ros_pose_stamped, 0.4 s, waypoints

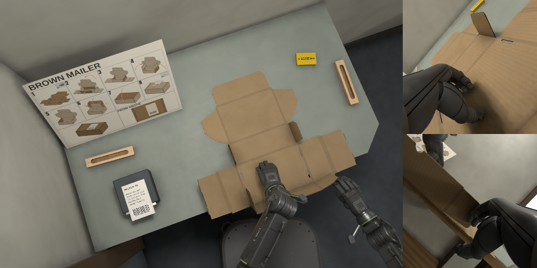R 320 -154 771, 55 26 -79, 72 34 61, 43, tips 12 11 104, 18 68 105, 3 67 105, -10 68 102, -23 70 91. L 380 63 765, 0 -1 -100, -100 -7 0, 39, tips 13 -13 105, 18 -65 106, 4 -65 105, -10 -66 102, -23 -67 92. Base. Camera 295 308 2092, 18 -2 -98, -8 -100 1
right_pose: {position: {x: 0.3197, y: -0.1540, z: 0.7710}, orientation: {x: 0.508, y: 0.799, z: 0.271, w: 0.172}}
right_gripper: {position: 0.0435}
right_thumb: {thumb_x: 0.0122, thumb_y: 0.0113, thumb_z: 0.1041}
right_index: {index_x: 0.0175, index_y: 0.0675, index_z: 0.1053}
right_middle: {middle_x: 0.0033, middle_y: 0.0672, middle_z: 0.1048}
right_ring: {ring_x: -0.0104, ring_y: 0.0683, ring_z: 0.1023}
right_little: {little_x: -0.0230, little_y: 0.0699, little_z: 0.0914}
left_pose: {position: {x: 0.3804, y: 0.0635, z: 0.7651}, orientation: {x: 0.731, y: -0.682, z: 0.002, w: 0.002}}
left_gripper: {position: 0.0392}
left_thumb: {thumb_x: 0.0126, thumb_y: -0.0132, thumb_z: 0.1047}
left_index: {index_x: 0.0176, index_y: -0.0647, index_z: 0.1056}
left_middle: {middle_x: 0.0036, middle_y: -0.0654, middle_z: 0.1053}
left_ring: {ring_x: -0.0105, ring_y: -0.0660, ring_z: 0.1017}
left_little: {little_x: -0.0234, little_y: -0.0674, little_z: 0.0921}
base: {forward: 0.0000, left: 0.0000, turn_left: 0.000}

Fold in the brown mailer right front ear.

right_pose: {position: {x: 0.3627, y: -0.1146, z: 0.7889}, orientation: {x: 0.518, y: 0.813, z: 0.225, w: 0.142}}
right_gripper: {position: 0.0444}
right_thumb: {thumb_x: 0.0122, thumb_y: 0.0110, thumb_z: 0.1041}
right_index: {index_x: 0.0175, index_y: 0.0676, index_z: 0.1050}
right_middle: {middle_x: 0.0033, middle_y: 0.0683, middle_z: 0.1057}
right_ring: {ring_x: -0.0104, ring_y: 0.0677, ring_z: 0.1022}
right_little: {little_x: -0.0228, little_y: 0.0708, little_z: 0.0922}
left_pose: {position: {x: 0.3785, y: 0.0641, z: 0.7544}, orientation: {x: 0.731, y: -0.682, z: -0.008, w: 0.009}}
left_gripper: {position: 0.0442}
left_thumb: {thumb_x: 0.0126, thumb_y: -0.0129, thumb_z: 0.1048}
left_index: {index_x: 0.0185, index_y: -0.0709, index_z: 0.1063}
left_middle: {middle_x: 0.0035, middle_y: -0.0675, middle_z: 0.1063}
left_ring: {ring_x: -0.0105, ring_y: -0.0666, ring_z: 0.1017}
left_little: {little_x: -0.0234, little_y: -0.0673, little_z: 0.0921}
base: {forward: 0.0000, left: -0.0001, turn_left: 0.000}
